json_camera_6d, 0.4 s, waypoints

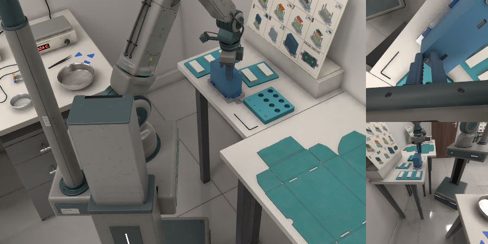R 162 -164 1552, 7 70 71, 22 -70 68, 11. Base. Camera 1899, -6 -71 -70
{"arm": {"position": [0.162, -0.164, 1.552], "rotation": [-0.973, -0.111, 0.204, 0.222, -0.702, 0.676], "gripper": 0.011}, "base": [0.000, 0.000, 0.000]}

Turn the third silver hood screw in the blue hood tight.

{"arm": {"position": [0.162, -0.164, 1.552], "rotation": [-0.786, 0.476, -0.395, -0.614, -0.528, 0.586], "gripper": 0.011}, "base": [0.000, 0.000, 0.000]}
